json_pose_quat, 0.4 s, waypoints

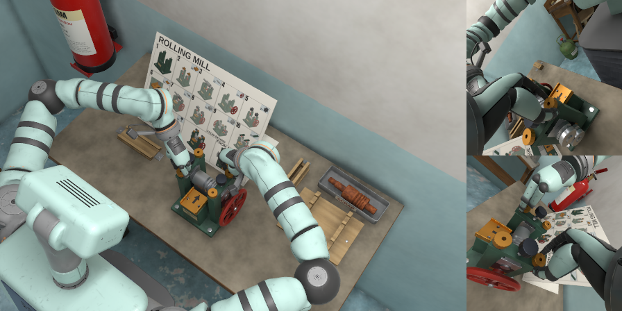R 503 -58 188, 0 0 -100, 26 97 0, 14, tips 9 20 104, 12 57 105, 6 38 53. L 433 46 189, 0 0 -100, 25 97 0, 14, tips 16 -21 105, 13 -58 106, 6 -38 53. Base. Camera 16 -444 1335, 40 31 -86, 60 -80 -1
{"right": {"position": [0.503, -0.058, 0.188], "rotation": [0.001, -0.130, -0.991, 0.000], "gripper": 0.014, "thumb": [0.009, 0.020, 0.104], "index": [0.012, 0.057, 0.105], "middle": [0.006, 0.038, 0.053]}, "left": {"position": [0.433, 0.046, 0.189], "rotation": [0.001, 0.126, 0.992, -0.001], "gripper": 0.014, "thumb": [0.016, -0.021, 0.105], "index": [0.013, -0.058, 0.106], "middle": [0.006, -0.038, 0.053]}, "base": [0.000, 0.000, 0.000]}

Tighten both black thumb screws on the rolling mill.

{"right": {"position": [0.503, -0.058, 0.226], "rotation": [0.002, -0.121, -0.993, 0.000], "gripper": 0.023, "thumb": [0.012, 0.015, 0.104], "index": [0.012, 0.064, 0.105], "middle": [0.006, 0.037, 0.061]}, "left": {"position": [0.434, 0.046, 0.231], "rotation": [0.001, 0.110, 0.994, -0.001], "gripper": 0.023, "thumb": [0.013, -0.014, 0.105], "index": [0.013, -0.064, 0.105], "middle": [0.005, -0.036, 0.060]}}
